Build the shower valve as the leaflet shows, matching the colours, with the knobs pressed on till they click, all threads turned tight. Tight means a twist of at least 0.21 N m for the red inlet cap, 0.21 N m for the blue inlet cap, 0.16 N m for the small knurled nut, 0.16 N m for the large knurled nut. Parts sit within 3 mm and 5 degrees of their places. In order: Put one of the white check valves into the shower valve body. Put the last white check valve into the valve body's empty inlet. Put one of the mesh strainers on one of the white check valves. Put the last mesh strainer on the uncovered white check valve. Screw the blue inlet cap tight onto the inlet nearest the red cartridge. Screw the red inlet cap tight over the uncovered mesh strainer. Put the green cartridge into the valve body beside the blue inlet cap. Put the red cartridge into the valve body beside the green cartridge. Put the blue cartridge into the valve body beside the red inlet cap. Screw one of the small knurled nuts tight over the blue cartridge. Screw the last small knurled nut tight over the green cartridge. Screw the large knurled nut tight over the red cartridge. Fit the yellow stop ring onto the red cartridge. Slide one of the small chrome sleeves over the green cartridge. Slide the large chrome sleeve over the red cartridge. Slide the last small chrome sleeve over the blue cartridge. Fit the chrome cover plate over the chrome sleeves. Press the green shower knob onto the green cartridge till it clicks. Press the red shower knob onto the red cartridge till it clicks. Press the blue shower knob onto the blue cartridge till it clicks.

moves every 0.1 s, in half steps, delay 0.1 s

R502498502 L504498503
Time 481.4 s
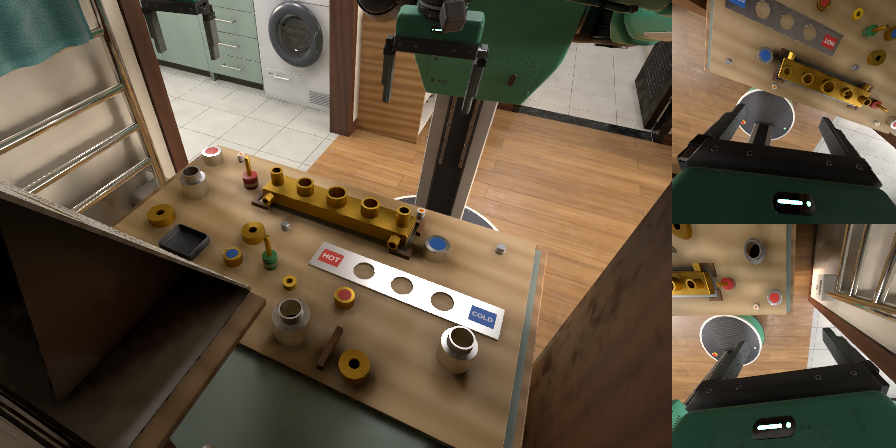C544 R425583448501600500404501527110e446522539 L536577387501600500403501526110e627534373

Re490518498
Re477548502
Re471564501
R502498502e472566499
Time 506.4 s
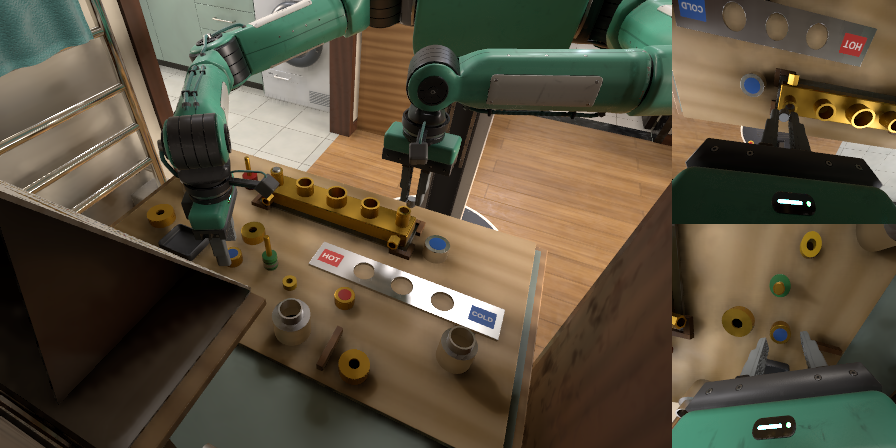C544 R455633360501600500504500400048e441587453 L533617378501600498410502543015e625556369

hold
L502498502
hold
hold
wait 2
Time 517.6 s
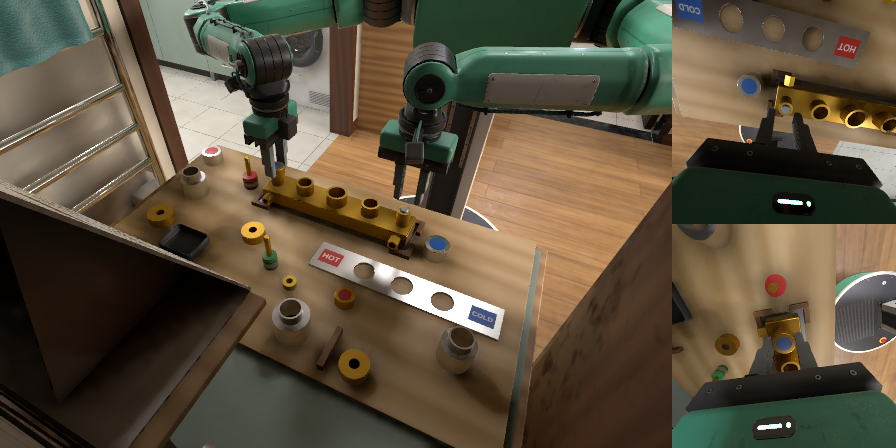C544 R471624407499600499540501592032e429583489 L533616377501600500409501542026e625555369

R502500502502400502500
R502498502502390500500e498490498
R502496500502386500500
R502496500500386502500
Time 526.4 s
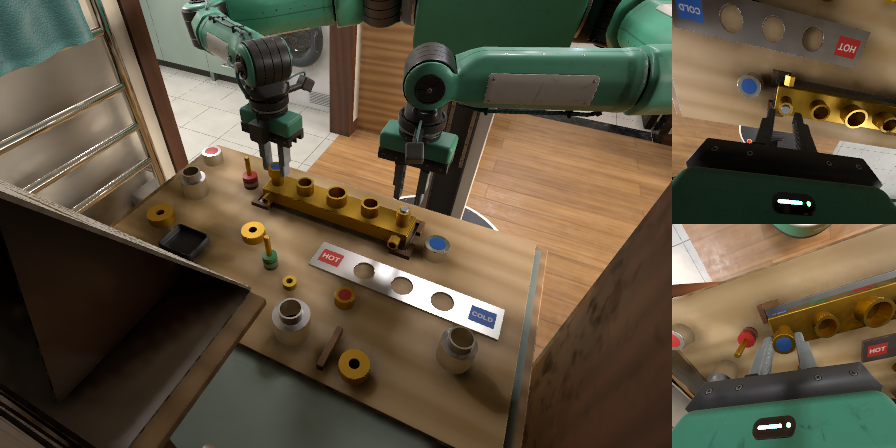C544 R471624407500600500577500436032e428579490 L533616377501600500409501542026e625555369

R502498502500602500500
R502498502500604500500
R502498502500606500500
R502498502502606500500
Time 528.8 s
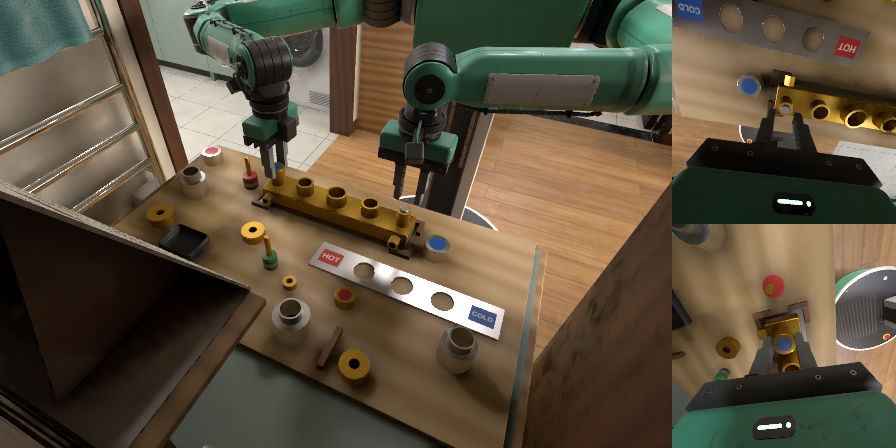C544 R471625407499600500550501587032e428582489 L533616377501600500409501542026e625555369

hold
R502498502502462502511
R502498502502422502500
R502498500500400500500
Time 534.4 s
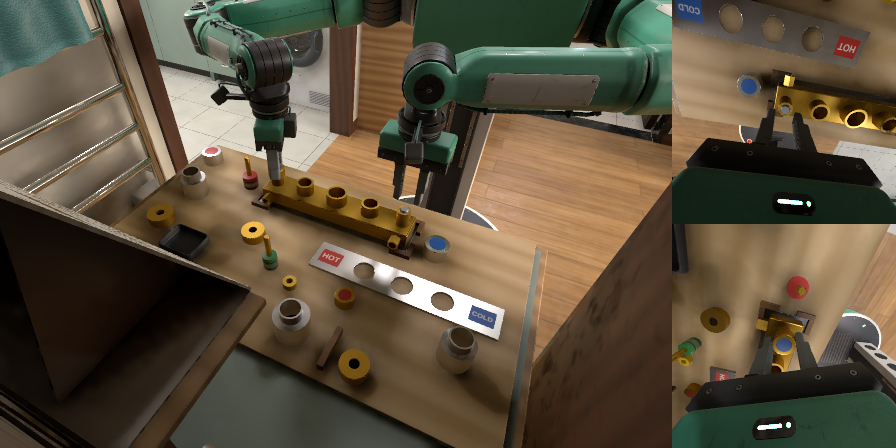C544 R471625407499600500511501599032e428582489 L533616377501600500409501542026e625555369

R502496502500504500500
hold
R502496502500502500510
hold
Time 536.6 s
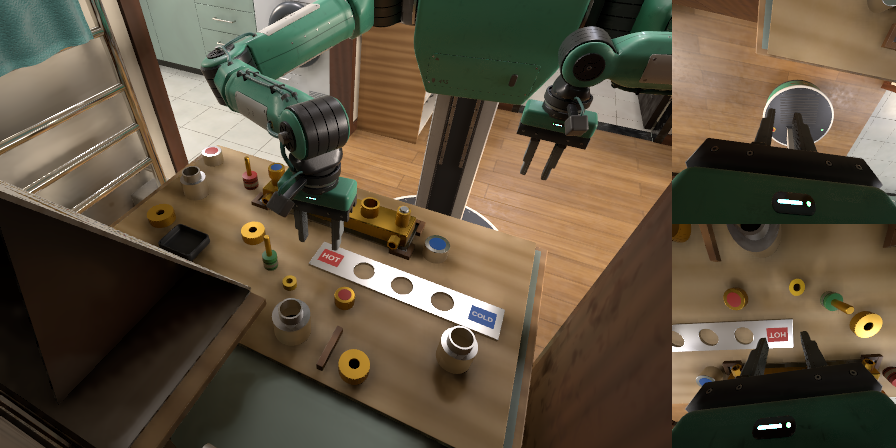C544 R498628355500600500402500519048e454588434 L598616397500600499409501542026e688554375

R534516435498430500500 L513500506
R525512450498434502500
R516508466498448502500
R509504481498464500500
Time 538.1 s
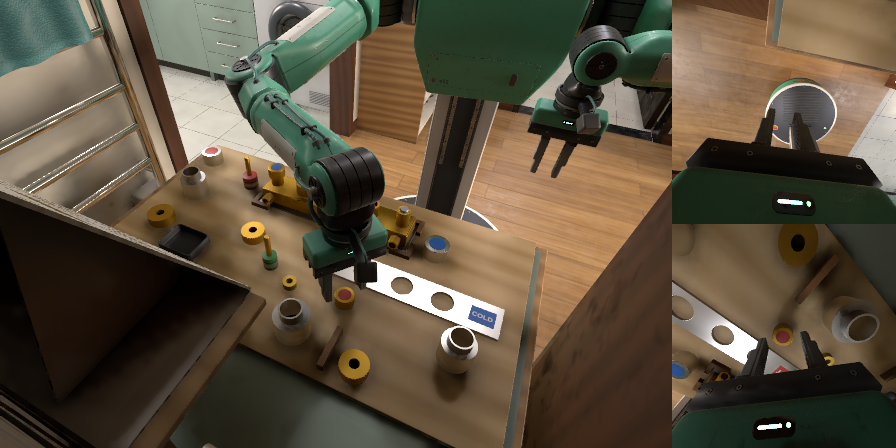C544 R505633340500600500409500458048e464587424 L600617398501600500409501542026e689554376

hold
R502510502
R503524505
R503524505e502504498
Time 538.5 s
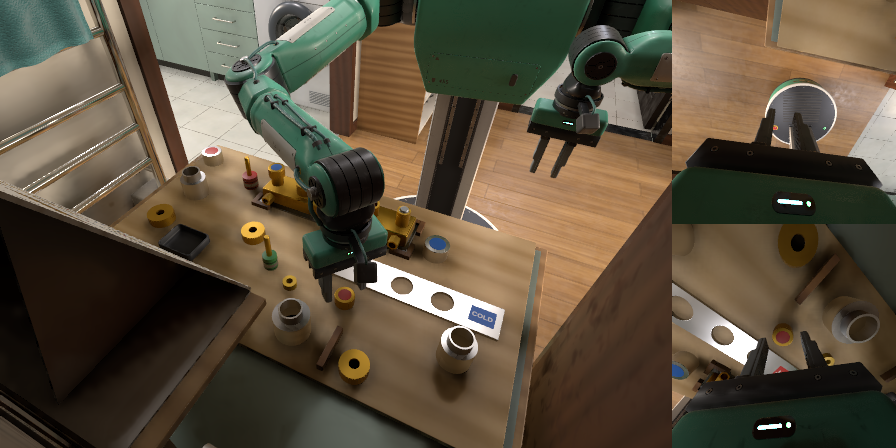C544 R506635340500600500409500458048e465588425 L600617398501600500409501542026e689554376

R502516502e503500496
R500506502500500502500e505502497 L502498502
hold
R500498502
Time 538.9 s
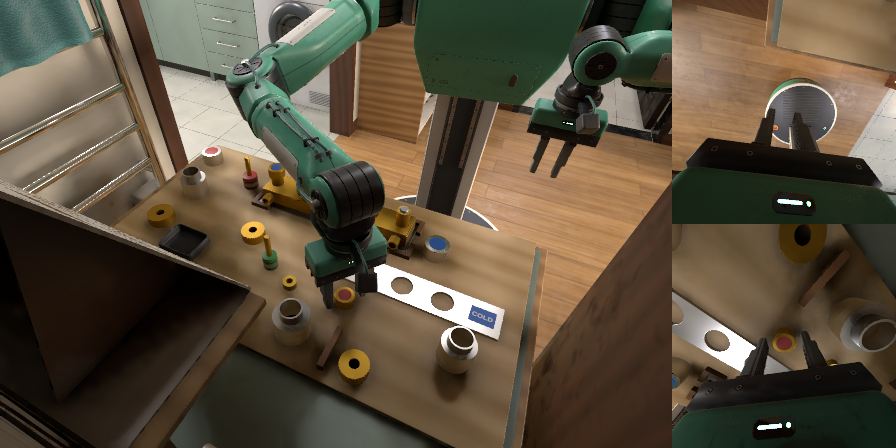C544 R506638340499600500409500458048e464588425 L600616398501600500409501542026e689554376

R500498502500500500472
hold
R500500502
hold
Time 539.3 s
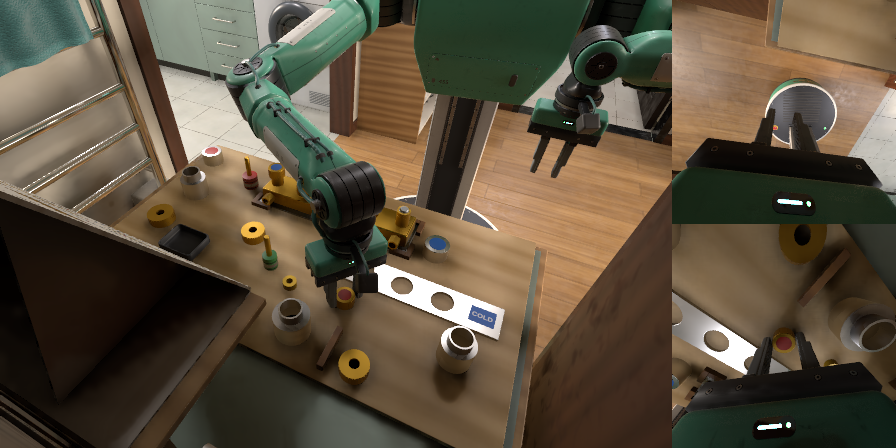C544 R506638340499600501409500458032e464588425 L600617398501600500409501542026e689554376

hold
hold
R502492502
R503482505500496500500
R508470514500472500500
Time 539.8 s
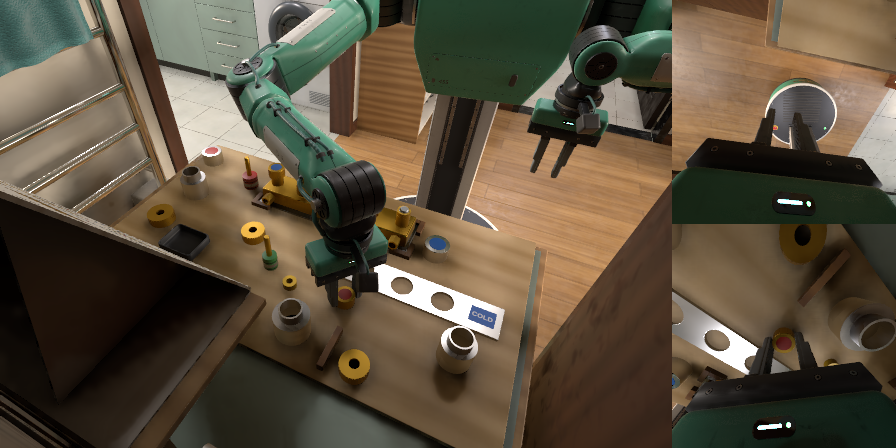C544 R506637340499600501410500457032e464588425 L600617398501600500409501542026e689554376

R512464522500444500500
R522464534500420500500
R533466546500404500500
R537466555500396500500e482480511
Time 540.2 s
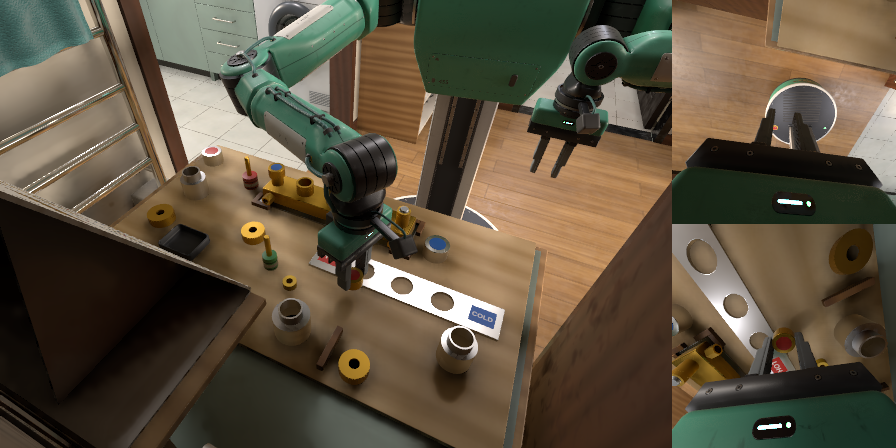C544 R511629347499600500448500414032e461585427 L600617398501600500409501542026e689554376

R539466557500394500500e484478509
R540466560500394500500e486486510
R540468560500396500500e491484505
R541470558502394500500
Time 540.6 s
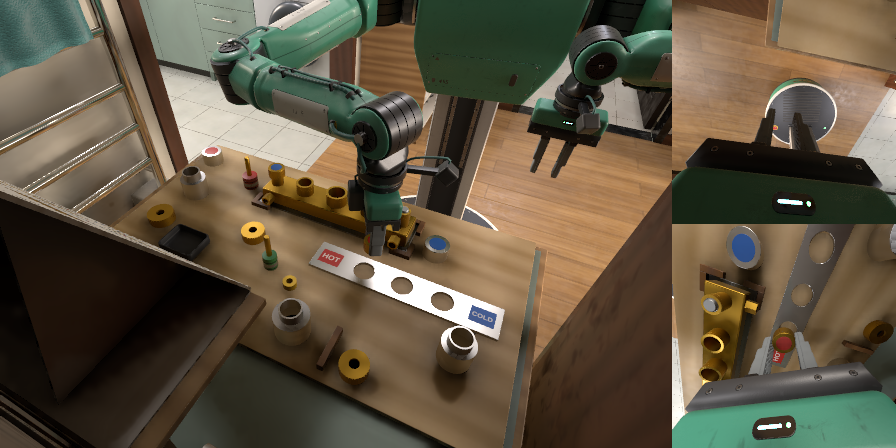C544 R520622360499600499527500404032e457580429 L600617398501600500409501542026e689554376

R537470555502394500500
R534478551500394500500
R531486546500394500500
R527494541500394500500e498494502
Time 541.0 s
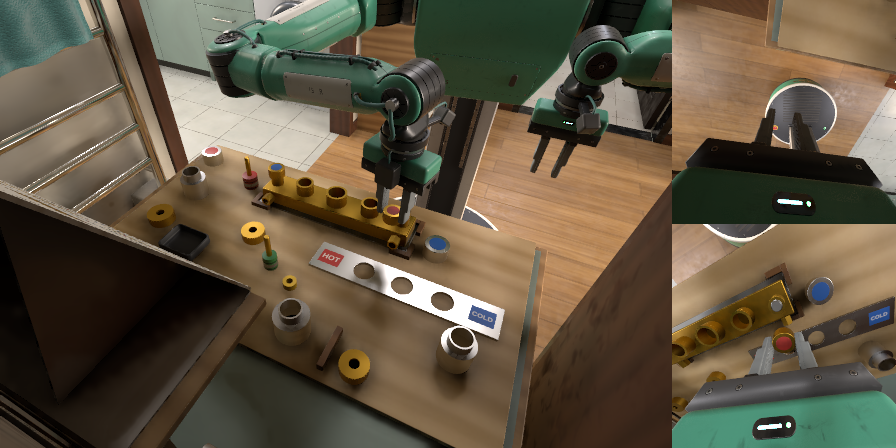C544 R527618371499600500589501454032e456578430 L600617398501600500409501542026e689554376

R524498537500394500500e498494502
R520502528500396500500e500498500
R515502521500400500500e500498498
R509502516500420500500
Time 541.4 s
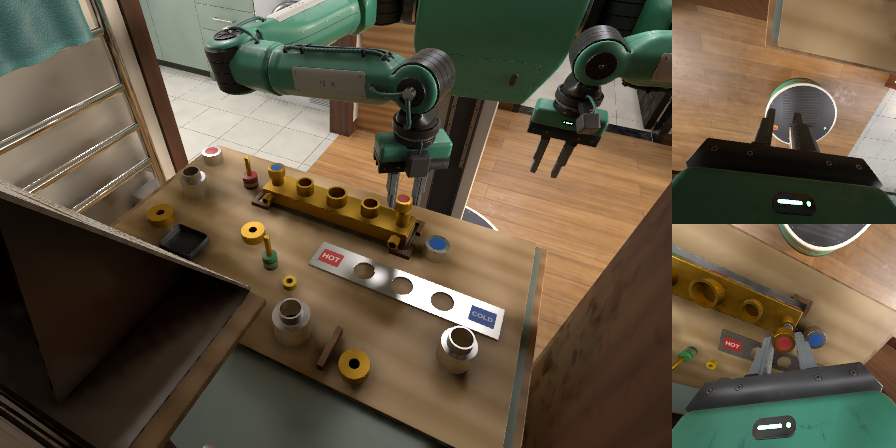C544 R532618377499600500595501532032e456577430 L600617398501600500409501542026e689554376

R505500509500446500500
R503498505500472500500
hold
hold
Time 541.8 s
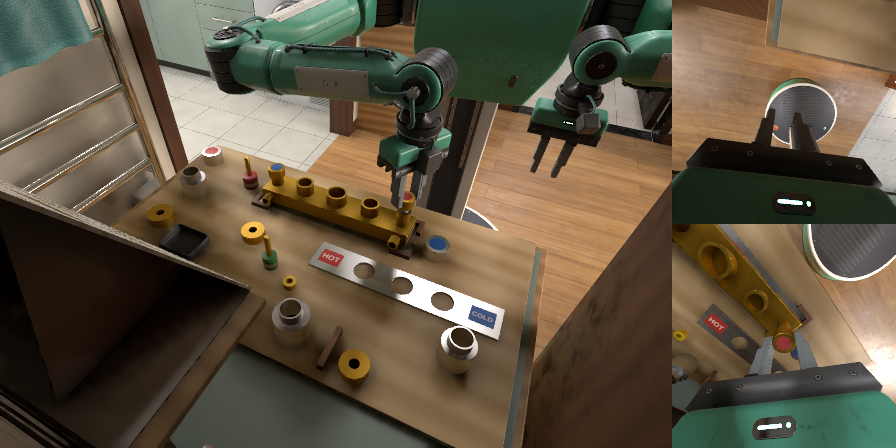C544 R533618378500600500583500556032e456577430 L600617398501600500409501542026e689555376

R500498502500500500500
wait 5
R500506502
R500512500498500502500
R500512500
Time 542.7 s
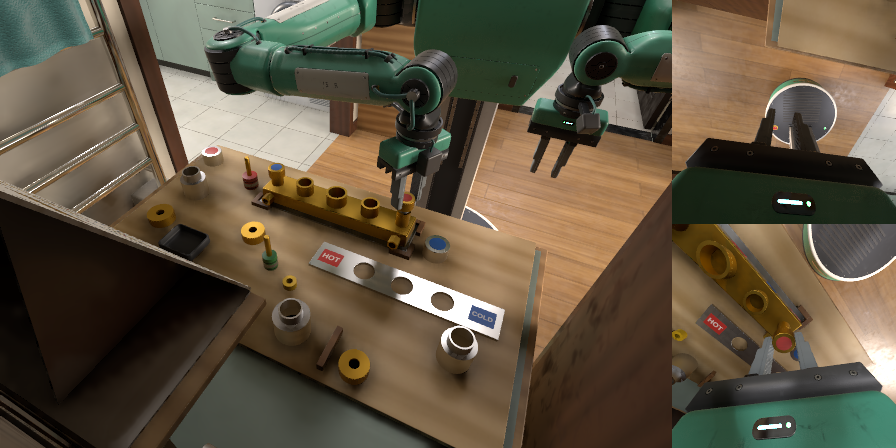C544 R532620378499600499583501556032e456578430 L600617398501600500409501542026e689555376

R500508502
R500508502
R502508502
hold
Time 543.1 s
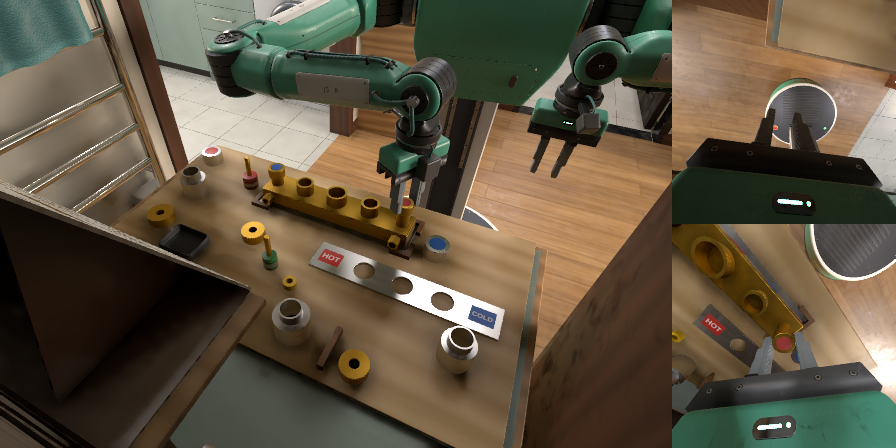C544 R533622378499600499583501556032e456579430 L600617398501600500409501542026e689555376

hold
R500498502
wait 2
R500502502
R500508502500506500500
R500506502500538500500
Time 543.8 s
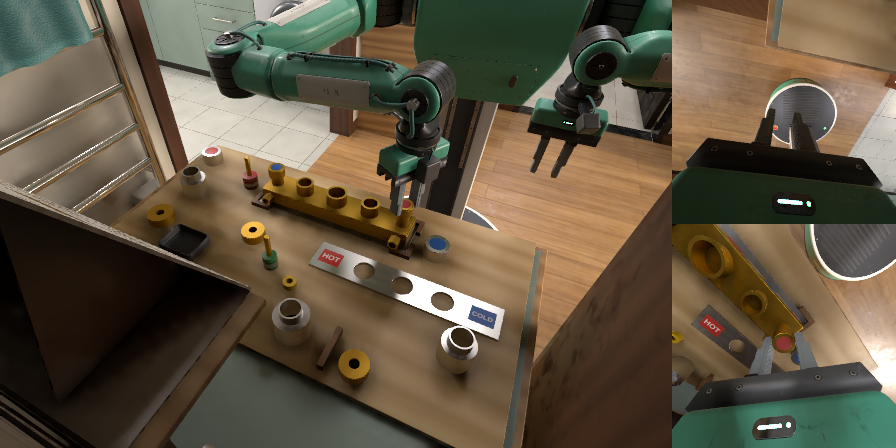C544 R533623378499600499584501554032e456579430 L600617398501600500409501542026e689555376

R500502502500572500500
R500502502500594500500
R500502502500604500500
R500502502500608500500e502508500
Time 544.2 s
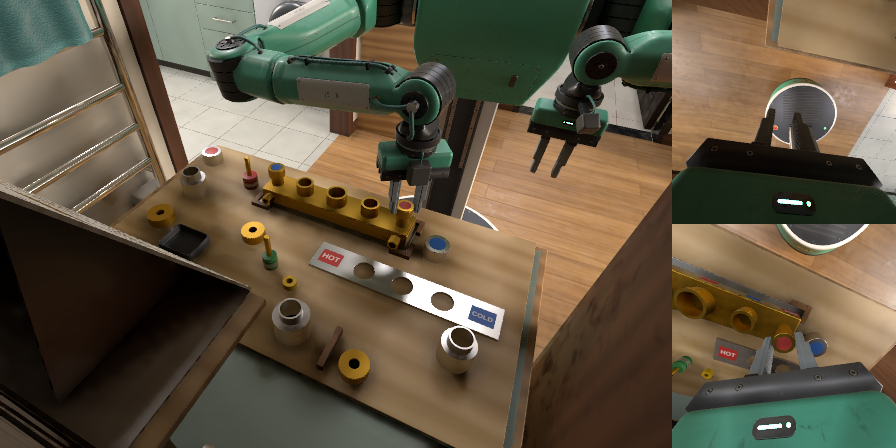C544 R533623378499600499600501491032e456582430 L600617398501600500409501542026e689555376

R500502502500610500500
R500502502500610500500
R500502502500610500500
R500502502500610500500
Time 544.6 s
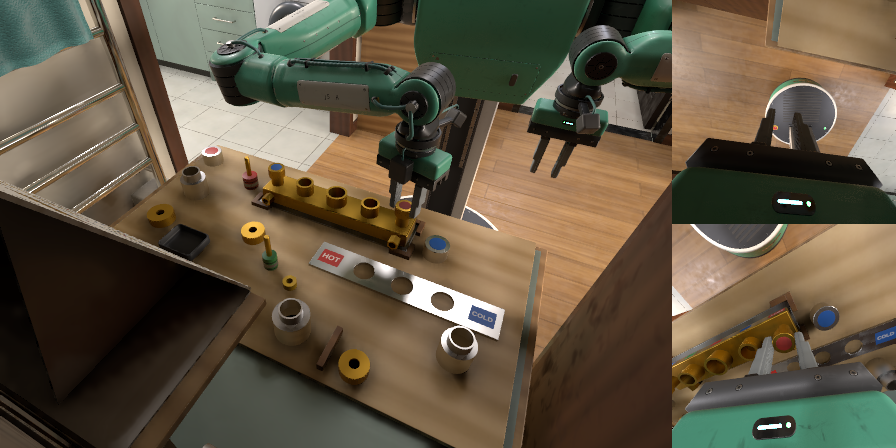C544 R533623378499600499560500420032e457584431 L600617398501600500409501542026e689554376

R500500502500610500500e504512499
R500500502500610498500
R500500502500610498500e498484498
R500500502502608498500e496476497
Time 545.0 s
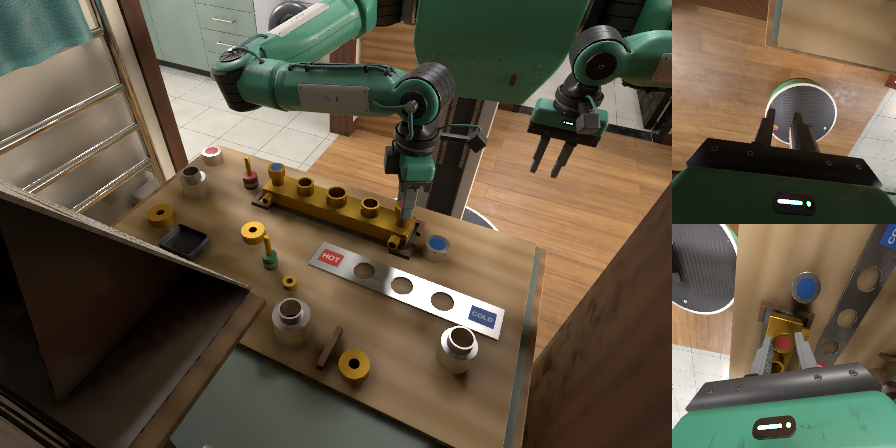C544 R533623378499600499479499402032e457584431 L600617398501600500409501542026e689554376

R500500502502608498500
R500500502500608500500
R500500502500610500500
R500500502500610498500
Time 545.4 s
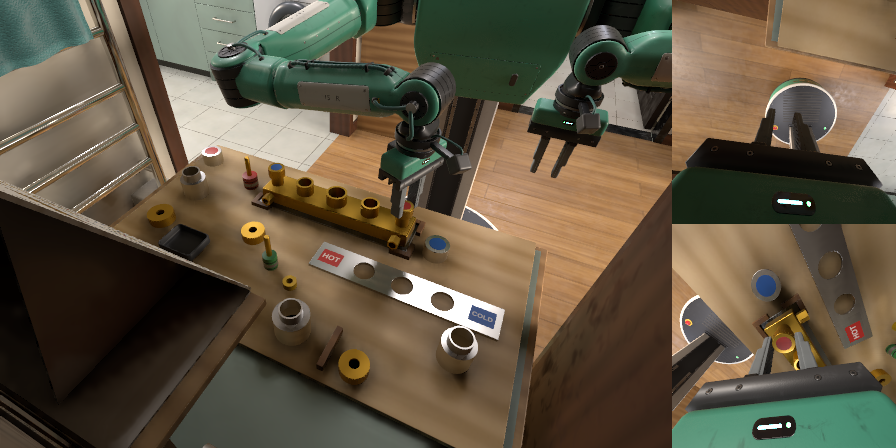C544 R533624378499600500414499450032e457585431 L600617398501600500409501542026e689554376

R500500502498610498500e500502500
R500500502500608500500e496480497
R500500502500608498500
R500500502498608500500e500500500
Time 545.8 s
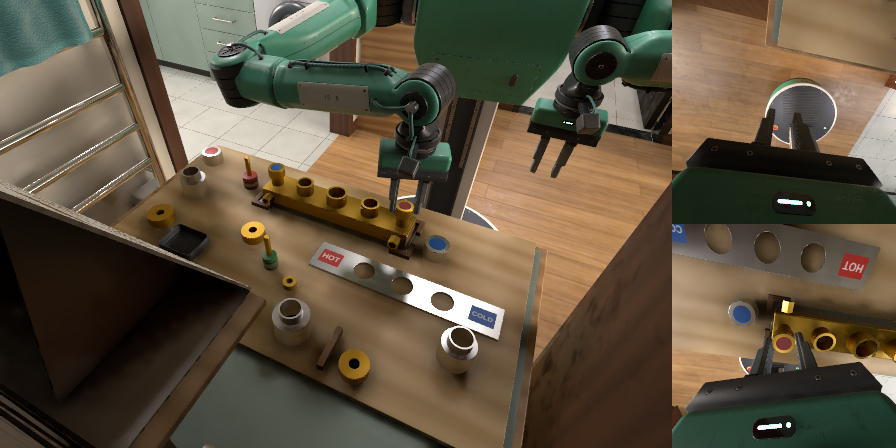C544 R533624378499600500405500531032e456584431 L600616398501600500409501542026e689554376

R500500502500608500500
R500500502500608500500
R498500502500608500500
R498500502500600500500
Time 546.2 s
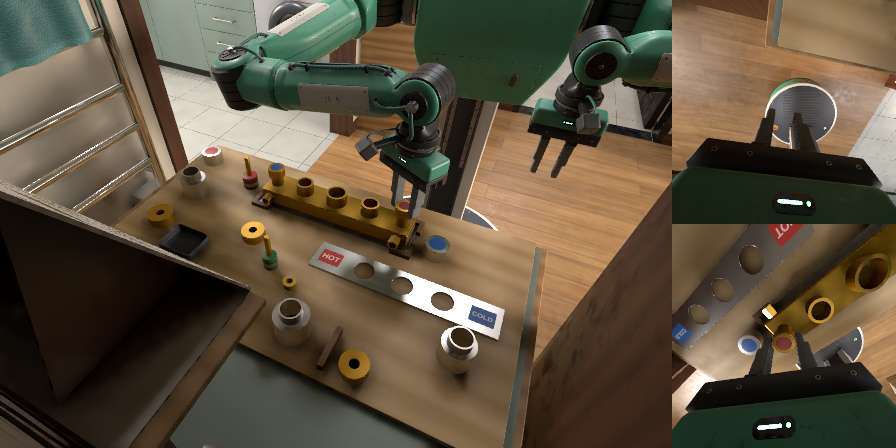C544 R533624378499600499459500591032e457586431 L600617398501600500409501542026e689554376

R498500502500586500500
R498500502500552500500
hold
hold
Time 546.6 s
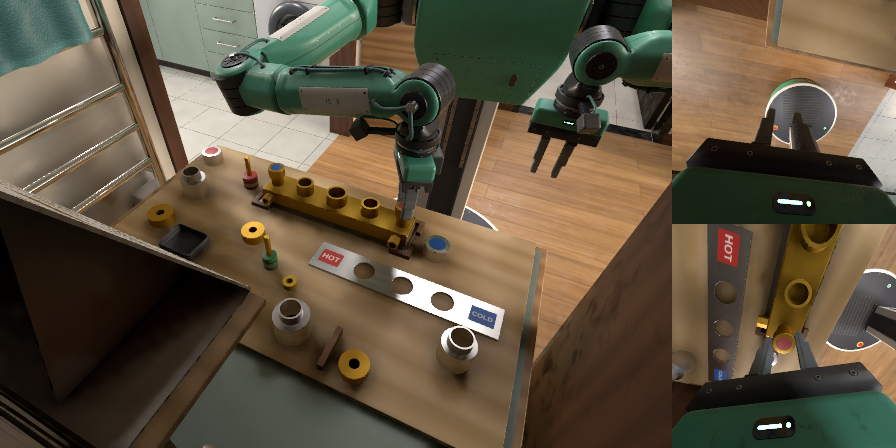C544 R533624378499600499499501600032e458588431 L600617398501600500409501542026e689554376

hold
R500500502502460502510e498488498
R500500502502420502500
R500500502500400500500
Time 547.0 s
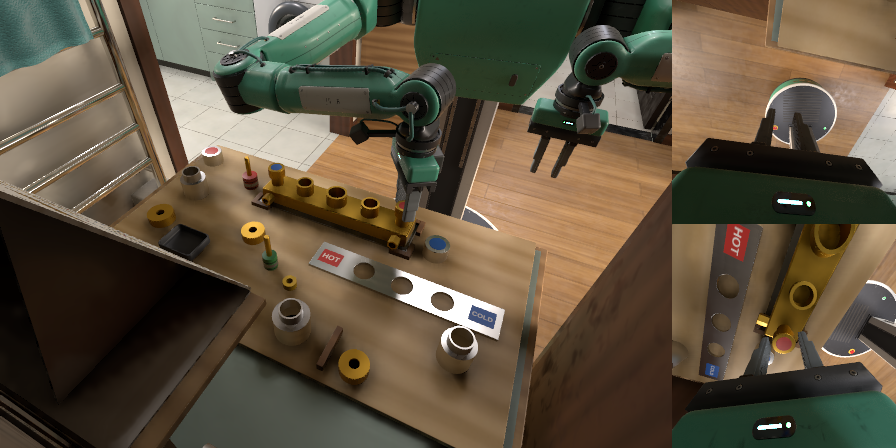C544 R533624378499600499470500595042e457586431 L600617398501600500409501542026e689554376

R500498502500390500500
R500498502500388502500
R502498502502388502500e499482496
R502498502502386502500
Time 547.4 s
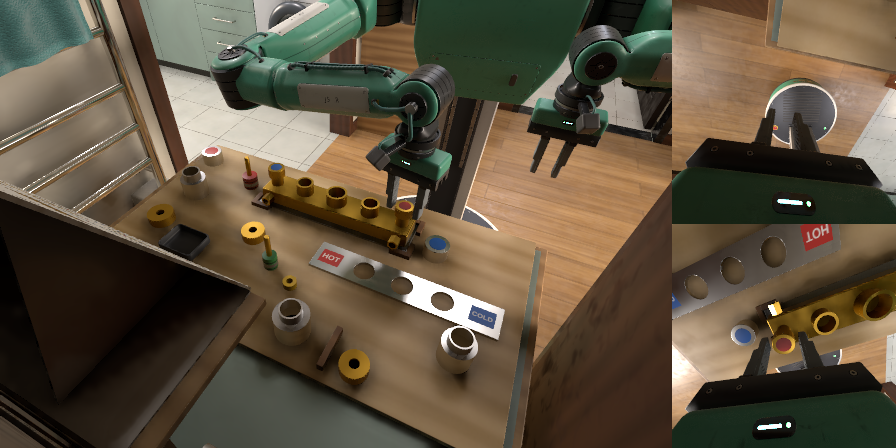C544 R533624378499600500408499540042e457584431 L600617398501600500409501542026e689554376

R500498502500386500500
R500498502500386500500
R500498502500386502500
R502498502500386502500e501484496
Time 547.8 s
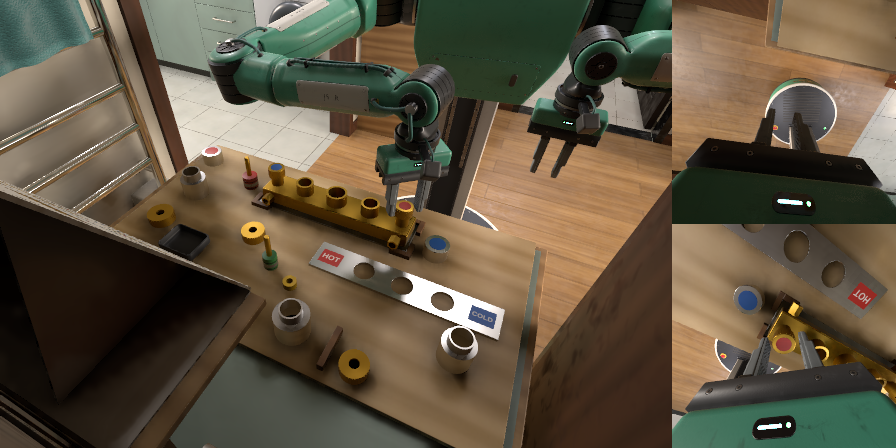C544 R533624378499600499411499455042e456582431 L600616398501600500409501542026e689554376

R502498502502388502500
R500498502502388500500
R500498502500388500500
R500498502500388502500
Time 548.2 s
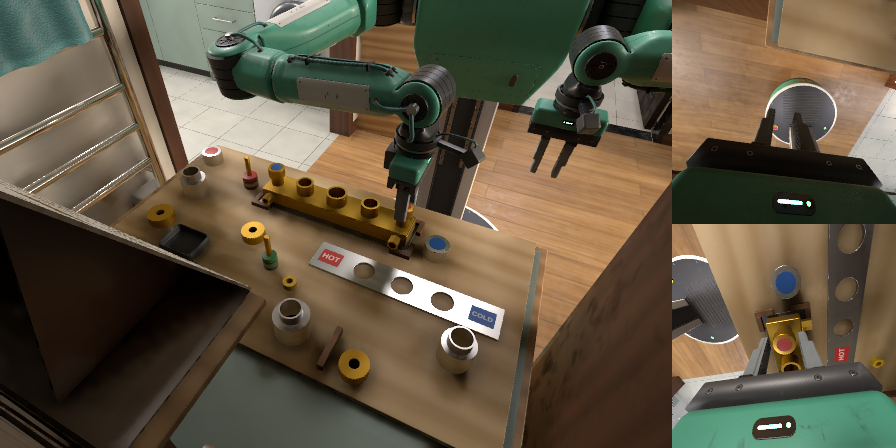C544 R533624378499600500477500403042e456579430 L600617398501600500409501542026e689554376

R500498502500386502500e500488498
R500498502500386500500
R500498502500388500500
R500500502500388502500
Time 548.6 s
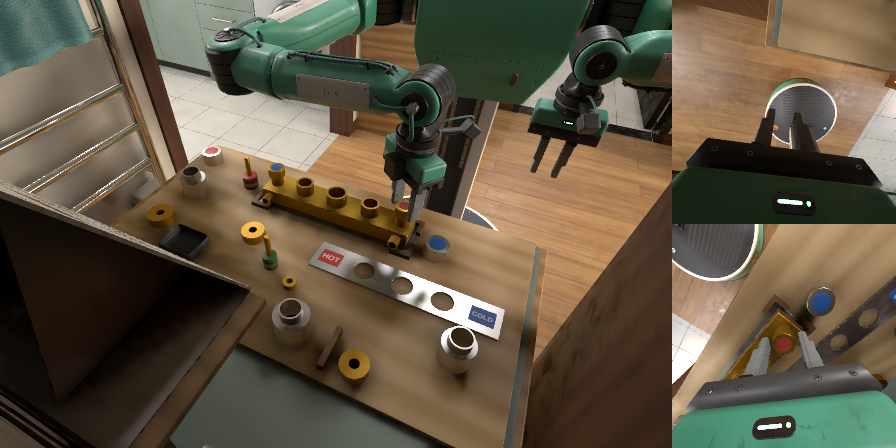C544 R533624378499600500560500420042e455577430 L600617398501600500409501542026e689554376

R500498502500388502500e500490498
R500498502500396500500
R500498502500412500500
R500498502500446500500
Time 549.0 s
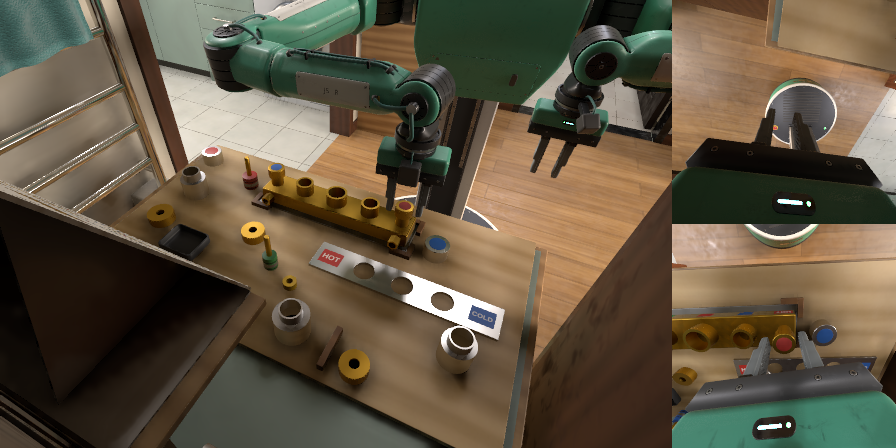C544 R532624378499600499599501486042e455576430 L600617398501600500409501542026e689554376

hold
hold
hold
R499500504500504500478
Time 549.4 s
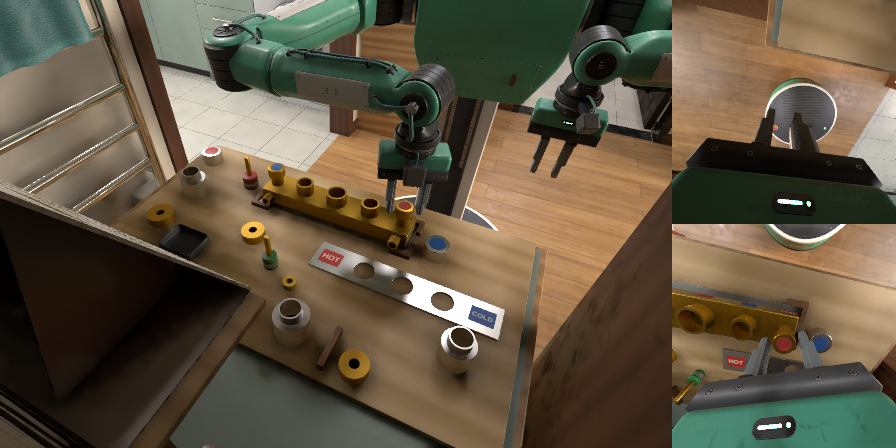C544 R532624378499600499600501494042e455576430 L600617398501600500409501542026e689554376

R499500504500514500500
R500498502500542500500
R500498502500572500500e503496496
R500498502500592500500
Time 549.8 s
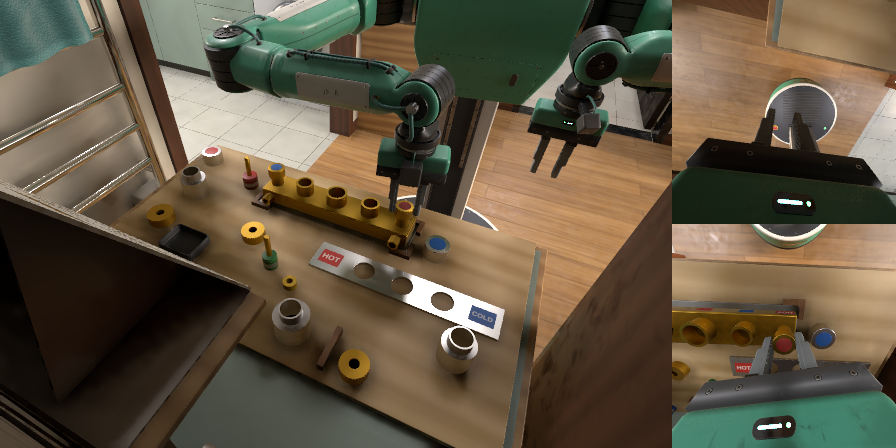C544 R533624378499600499593501463032e455576430 L600617398501600500409501542026e689554376

R500498502500604500500
R500498502500606500500
R500498502500606500500
R500498502500606500500
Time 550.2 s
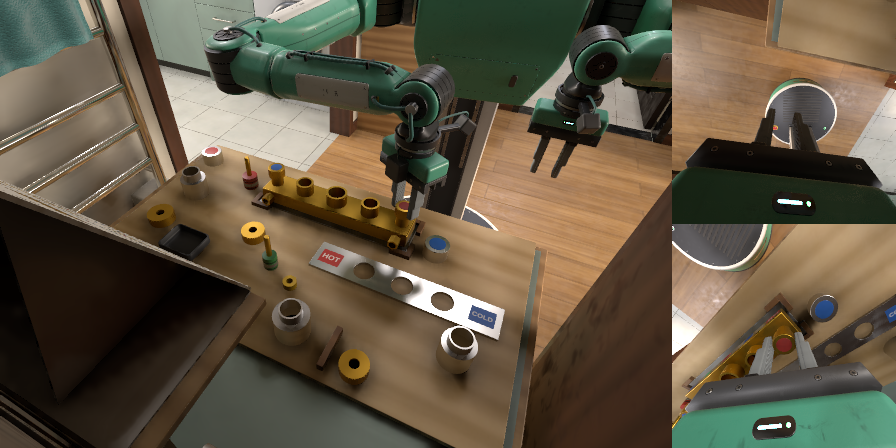C544 R533624378499600499538499407032e455578431 L600616398501600500409501542026e689554376

R498498502502606500500
R499498504502606500500e505504497
R499498504502606500500
R499498504502606500500
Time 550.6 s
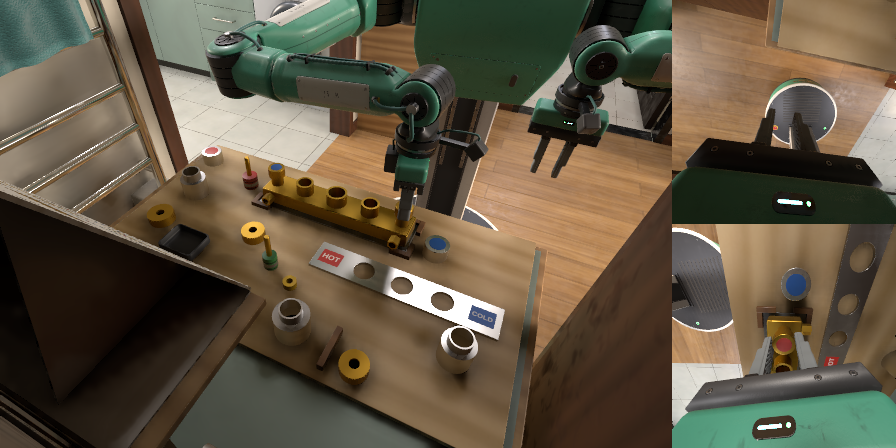C544 R533624378499600499458499409032e456579430 L600617398501600500409501542026e689554376

R499498504500606498500
R499498504500604498500e502510500
R499498504500606498500
R499498504500606498500
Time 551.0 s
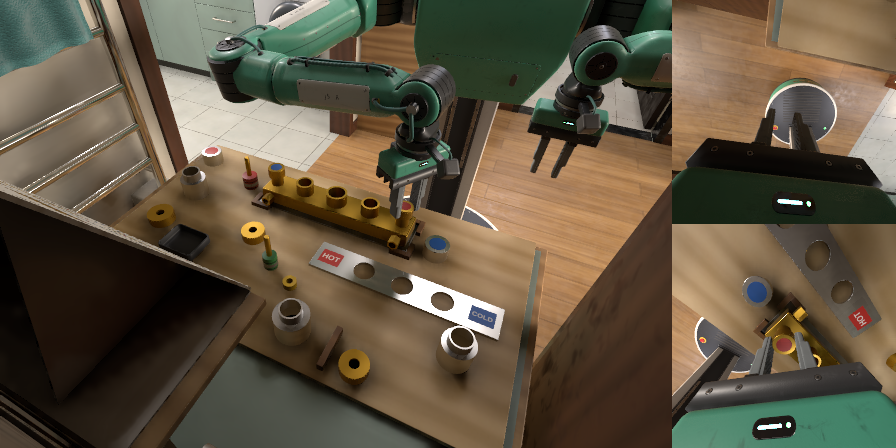C544 R533624378499600499405499469032e456582431 L600617398501600500409501542026e689554376

R499498504500606498500e504510499
R501498504500606498500
R501498504500606498500
R501498504500604498500e505506497
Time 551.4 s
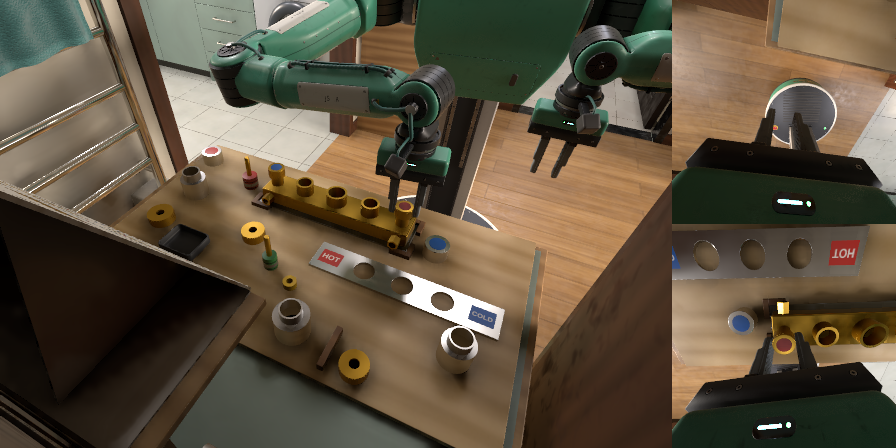C544 R533624378499600499412500548032e457584431 L600617398501600500409501542026e689554376

R501498504500606498500
R501498504500606498500
R502498502500604498500
R502498502500598498500
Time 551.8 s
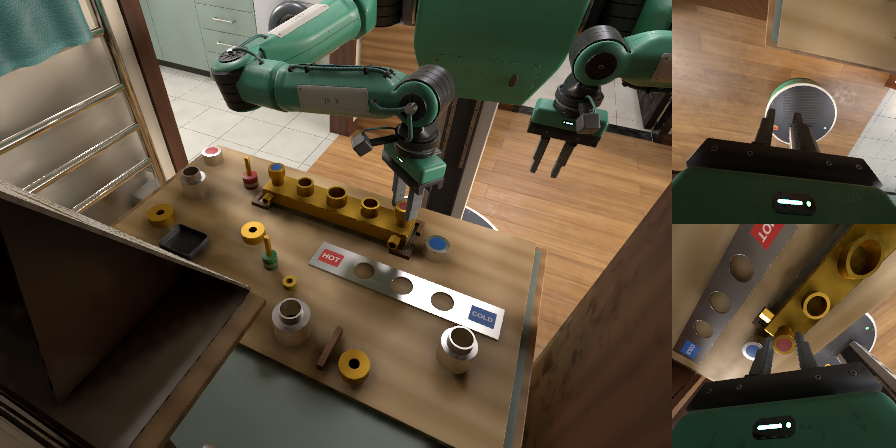C544 R532624378499600499474501597032e457587431 L600616398501600500409501542026e689554376

R502498502500584498500
R502498502502548500500
R502498502502516500500
hold
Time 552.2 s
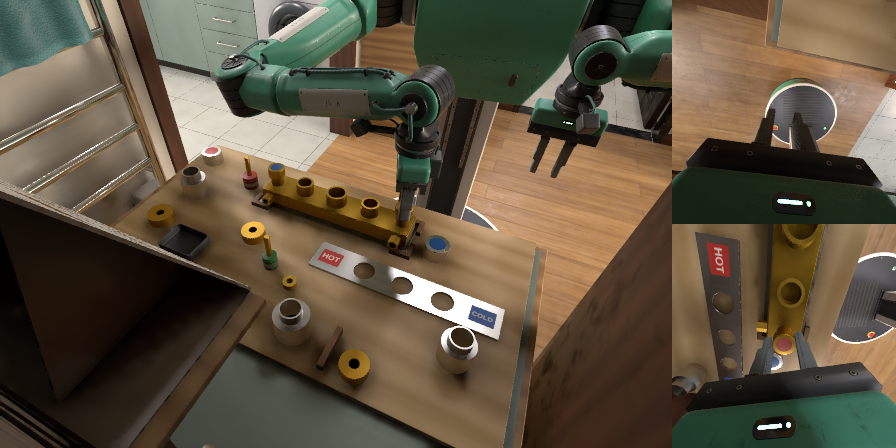C544 R532624378498600499514501599032e458589431 L600617398501600500409501542026e689554376

hold
R502498502500462500511e500492498
R502498502502422500500
R502498502502404500500
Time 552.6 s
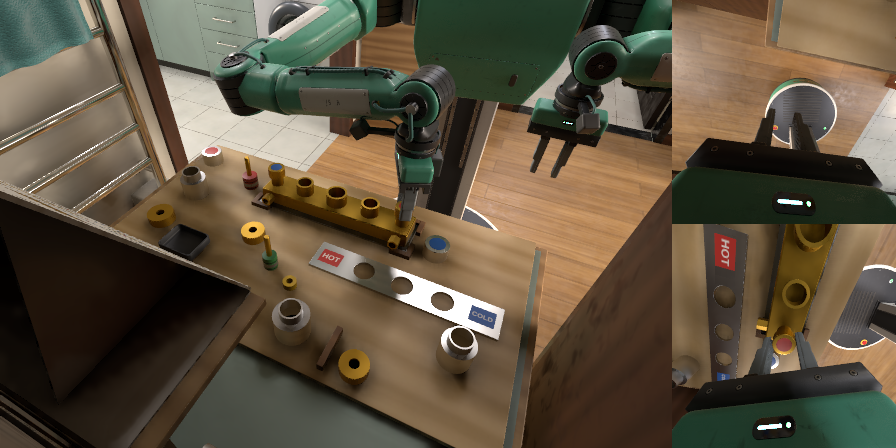C544 R533624378499600499485500599043e458587431 L600617398501600500409501542026e689554376

R502498502500396500500e496484499
R500498502500392500500
R500498502500392502500
R500498502500392502500
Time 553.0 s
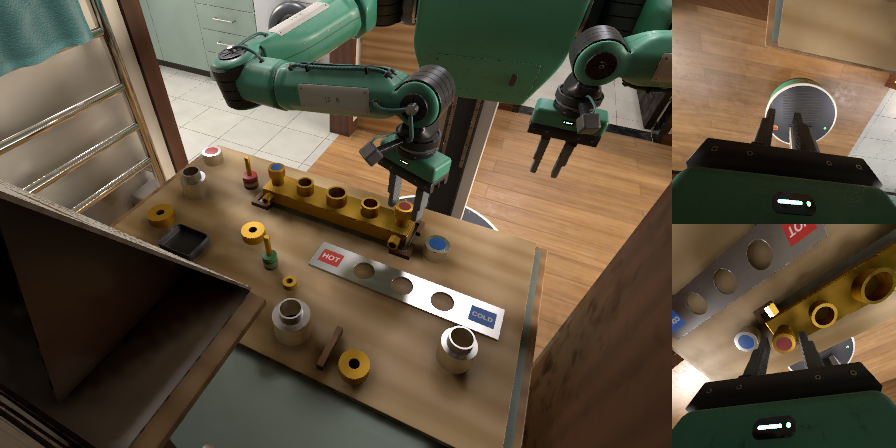C544 R533624378499600499418500557043e457584431 L600617398501600500409501542026e689554376

R500498502502392500500
R500498502502392500500e498484498
R500498502500390502500
R500498502500392502500
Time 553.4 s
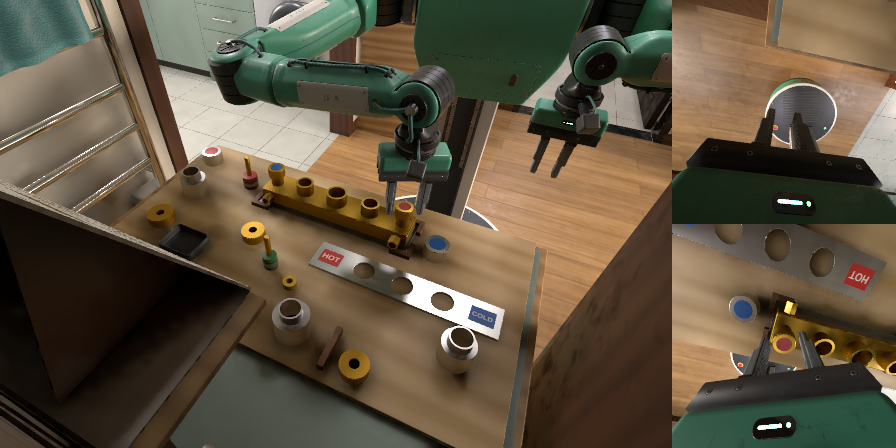C544 R533624378499600499403499476043e456581431 L600617398501600500409501542026e689554376

R500498502502392502500
R500498502500392500500
R502498502500392500500e498488500
R500498502500392502500
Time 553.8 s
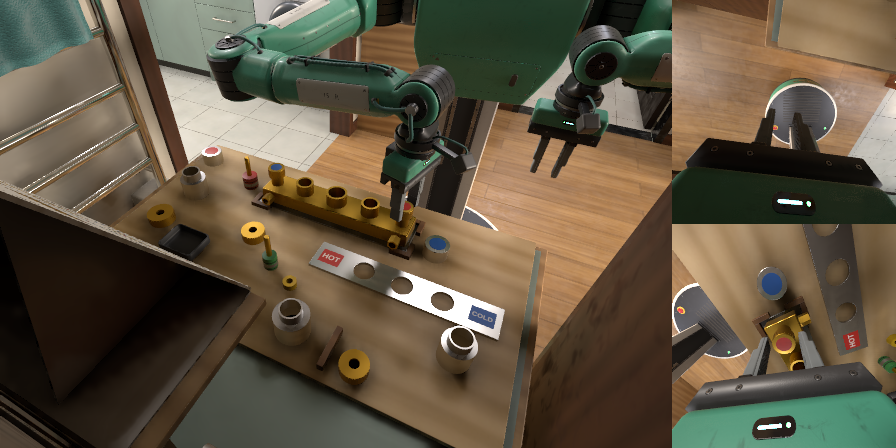C544 R533624378499600500452499412043e456579431 L600617398501600500409501542026e689554376

R500498502500392502500
R500498502500392500500
R500498502500390500500
R500498502500392502500e500490498
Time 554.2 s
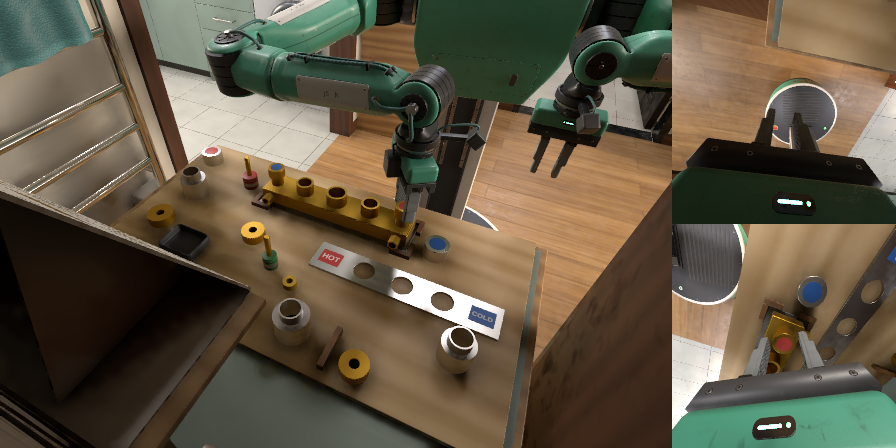C544 R533624378499600500534500406043e455578431 L600617398501600500409501542026e689554376

R500498502500392502500
R502500502500392502500
R500500502500394500500
R500498502500400500500e500488498
